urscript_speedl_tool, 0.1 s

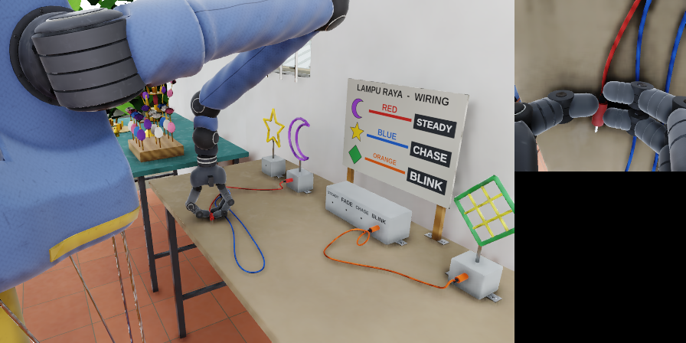R -158 559 1115, 0 100 1, 95 0 31, 4, tips 0 -13 157, 15 12 160, -15 14 160. Base. Camera 562, -1 34 94, 100 2 0

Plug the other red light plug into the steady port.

speedl(in_tool([0.001, 0.001, -0.079, 0.00, 0.00, 0.00]), a=5)
rq_move(255)
set_thumb([0.000, 0.000, 0.000])
set_index([0.000, 0.000, 0.000])
set_middle([0.000, 0.000, 0.000])
set_base([0.000, 0.000, 0.00])
